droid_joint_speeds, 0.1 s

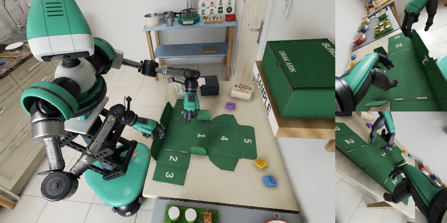R joints 48 53 -53 142 27 -88 63, 420 -109 94, 8 2 -100, 99 13 8, 53, tips 15 14 124, 23 80 125, 6 83 125, -10 40 66, -21 39 60. L joints 66 22 -46 76 81 -84 -35, 554 31 87, -19 -4 -98, -23 97 1, 38, tips 15 -22 124, 23 -75 125, 6 -75 125, -10 -40 65, -21 -39 59. Torso joints 191. Base. Camera 681 -636 784, -23 69 -69, 97 20 -11

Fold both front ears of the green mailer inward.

[-0.15, 0.44, 0.34, 0.07, 0.43, 0.15, 0.08, 0.52, 0.000, 0.010, 0.000, 0.000, -0.018, -0.001, 0.000, 0.014, 0.001, 0.000, 0.000, 0.000, 0.000, 0.000, 0.000, -0.26, 0.49, 0.09, 0.96, -0.33, 0.17, 0.98, 0.53, 0.000, 0.000, 0.000, 0.000, 0.000, 0.000, 0.000, 0.000, 0.000, 0.000, 0.000, 0.000, -0.009, 0.000, 0.000, 0.000, 0.000, 0.000, 0.00]
